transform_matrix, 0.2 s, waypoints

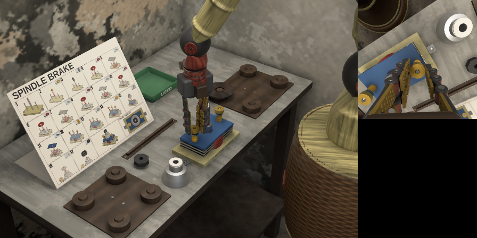R 476 -51 111, 0 -1 -100, 79 61 -1, 27. Base. Camera 223 1225 1072, 19 -79 -58, -97 -22 -1
matrix: -0.609 0.793 -0.002 0.476 0.793 0.609 -0.006 -0.051 -0.004 -0.006 -1.000 0.111; gripper: 0.027
base: 0.000 0.000 0.000

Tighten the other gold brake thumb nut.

matrix: -0.122 0.993 0.002 0.476 0.992 0.122 -0.005 -0.051 -0.005 0.002 -1.000 0.111; gripper: 0.018
